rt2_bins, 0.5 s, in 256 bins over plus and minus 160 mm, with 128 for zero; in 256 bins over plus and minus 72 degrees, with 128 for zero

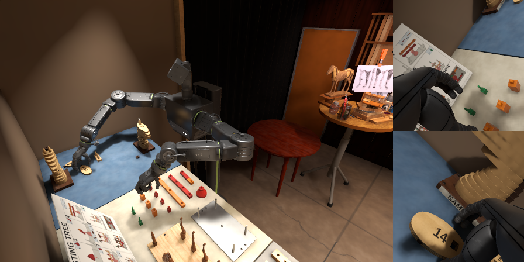R 660 -228 28, -1 7 -100, 99 15 0, 59, tips 12 3 104, 20 75 105, 5 75 105, -8 34 56, -18 32 50. L 502 300 150, 0 0 -100, -92 39 0, 53, tips 12 -7 105, 20 -72 105, 5 -72 105, -8 -33 55, -18 -33 50. Base. Camera 739 902 789, -55 -66 -51, -76 65 -2

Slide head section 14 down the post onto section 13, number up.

0 128 127 115 128 127 127 145 128 138 128 128 118 128 128 117 128 128 128 128 128 128 128 128 128 128 128 128 128 89 128 128 128 128 128 128 128 128 128 128 128 128 128 128 128 128 128 128
